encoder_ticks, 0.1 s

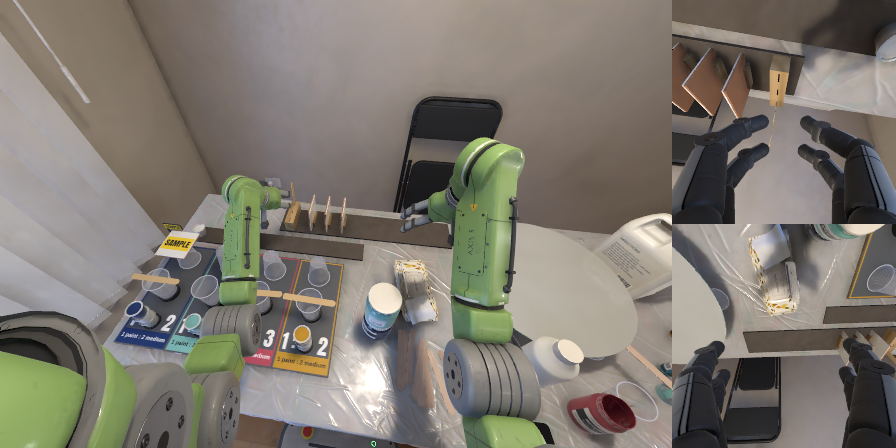R joints -3 -13 92 53 121 146 35, 553 -170 304, 34 2 -94, 0 100 2, 126, tips 18 -74 147, 18 74 147, -18 74 147, -18 -74 147. L joints 12 11 33 71 35 -89 -68, 707 298 177, 67 0 -74, -9 99 -9, 34, tips 18 25 147, 18 -25 147, -18 -25 147, -18 25 146. Torso joints 678. Base. Camera 111 12 782, 65 9 -75, 14 -99 0
2010,1900,3095,2650,3428,3708,2444,126,18,-74,147,18,74,147,-18,74,147,-18,-74,147,2190,2176,2428,2857,2444,1040,1271,34,18,25,147,18,-25,147,-18,-25,147,-18,25,146,678,0,0,2048

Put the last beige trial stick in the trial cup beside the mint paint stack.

2010,1900,3096,2649,3428,3709,2443,126,18,-74,147,18,74,147,-18,74,147,-18,-74,147,2160,2300,2360,2745,2389,1131,1209,34,18,25,146,18,-25,146,-18,-25,146,-18,25,146,678,0,0,2048
